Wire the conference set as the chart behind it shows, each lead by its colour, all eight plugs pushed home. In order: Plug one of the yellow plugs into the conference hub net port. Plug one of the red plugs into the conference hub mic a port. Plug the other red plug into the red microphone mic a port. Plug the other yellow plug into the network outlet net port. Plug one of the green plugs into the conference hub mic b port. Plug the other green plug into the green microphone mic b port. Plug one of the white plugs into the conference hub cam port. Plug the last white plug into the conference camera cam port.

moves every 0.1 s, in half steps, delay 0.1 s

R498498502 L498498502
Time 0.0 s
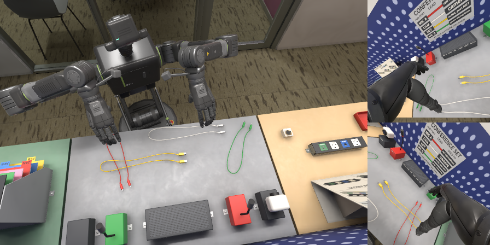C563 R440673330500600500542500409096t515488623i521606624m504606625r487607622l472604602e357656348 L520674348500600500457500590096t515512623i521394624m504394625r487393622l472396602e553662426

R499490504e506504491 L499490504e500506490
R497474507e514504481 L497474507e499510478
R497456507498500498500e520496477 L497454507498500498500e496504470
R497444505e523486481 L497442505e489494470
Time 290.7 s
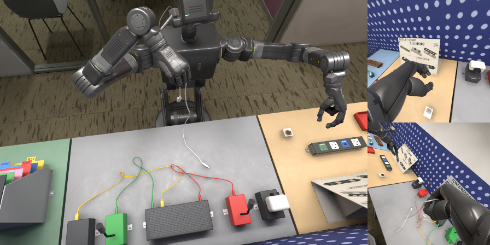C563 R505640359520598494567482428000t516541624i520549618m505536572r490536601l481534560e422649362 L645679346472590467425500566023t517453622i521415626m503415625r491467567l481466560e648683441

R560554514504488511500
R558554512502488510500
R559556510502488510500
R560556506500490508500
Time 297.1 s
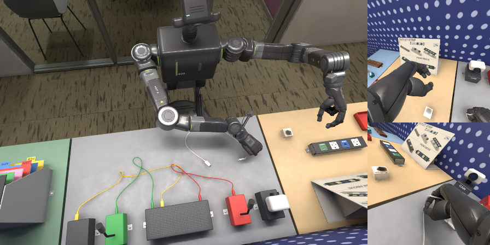C563 R602750339535594504567478429000t516541624i520549618m505536572r490536601l481534560e488702355 L645679346472590467425500566023t517453622i521415626m503415625r491467567l481466560e648683441

hold
hold
hold
hold
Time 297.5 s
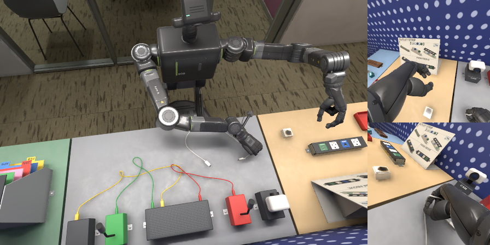C563 R602751339536593504566478429000t516541624i520549618m505536572r490536601l481534560e489703355 L645679346472590467425500566023t517453622i521415626m503415625r491467567l481466560e648683441

hold
R498496498
hold
hold
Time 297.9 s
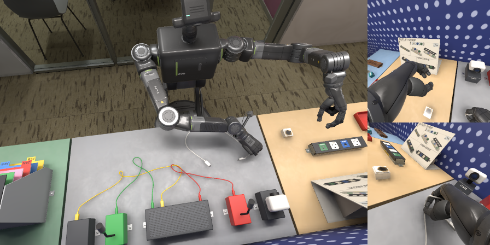C563 R602751339536593504566478429000t516541624i520549618m505536572r490536601l481534560e489703355 L645679346472590467425500566023t517453622i521415626m503415625r491467567l481466560e648683441

hold
hold
hold
hold
hold
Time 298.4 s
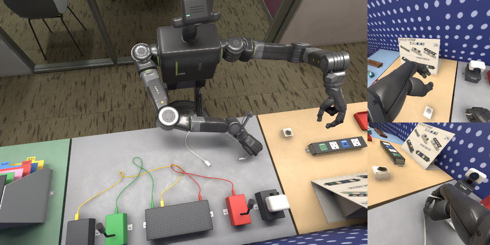C563 R602751339536593504566478429000t516541624i520549618m505536572r490536601l481534560e489703355 L645679346472590467425500566023t517453622i521415626m503415625r491467567l481466560e648683441

hold
Rt499490501i501505504m500500508r499508508
Rt499477501i501516506m500503511r499512510
Rt499477501i500517506m500504511r499513510
Rt500483500i500517505m500505511r500514508
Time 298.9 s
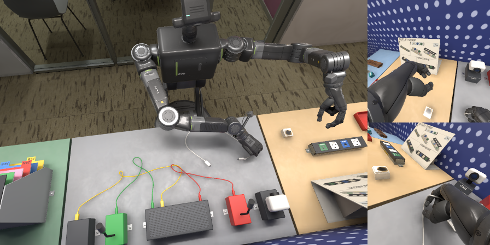C563 R602751339536593504566478429006t515527625i520558623m505537581r489545610l481534560e489703355 L645679346472590467425500566023t517453622i521415626m503415625r491467567l481466560e648683441

Ri500518503m500506511r500515507
Ri500518502m500507511r500515507
Ri501515500m500508511r500516505
Ri501514499m499509510r499517504
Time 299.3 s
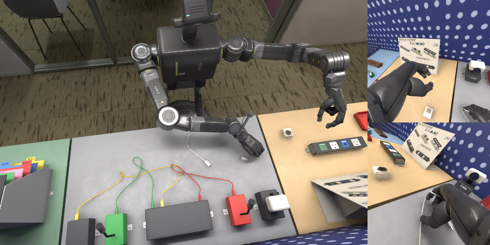C563 R602751339536593504566478429032t515516624i520581627m505545595r489562619l481534560e489703355 L645679346472590467425500566023t517453622i521415626m503415625r491467567l481466560e648683441

Ri501511498m500510510r499517503
Rm500511509r499517502
Rm500512508r499516500
Rm500513508r499512499
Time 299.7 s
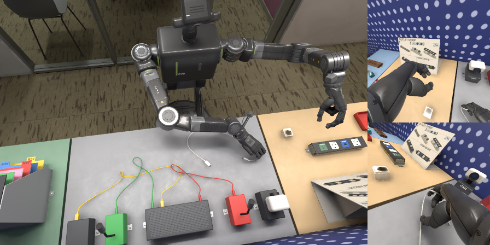C563 R602751339536593504566478429045t515515624i521593625m505557607r488584623l481534560e489703355 L645679346472590467425500566023t517453622i521415626m503415625r491467567l481466560e648683441

Rm500514507
Rm499514506
Rm499514505
Rm499511504
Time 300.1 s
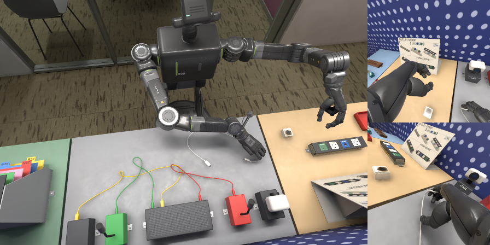C563 R602751339536593504566478429054t515516624i521594625m505574616r487593622l481534560e489703355 L645679346472590467425500566023t517453622i521415626m503415625r491467567l481466560e648683441

Rm500509504
Rm500497503r501494500
Rm500508503r501483500
Rm500509502r498487502
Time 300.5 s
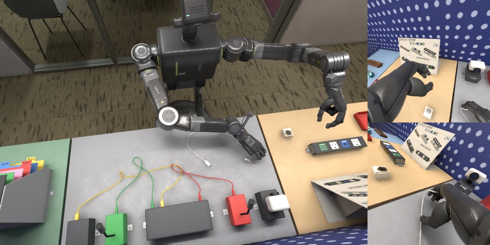C563 R602751339536593504566478429057t515515624i521594625m504581621r487591622l481534560e489703355 L645679346472590467425500566023t517453622i521415626m503415625r491467567l481466560e648683441

Rm500512502r498482498
Rm500508502r499483497
Rm500506502r501483496
Rr502484495
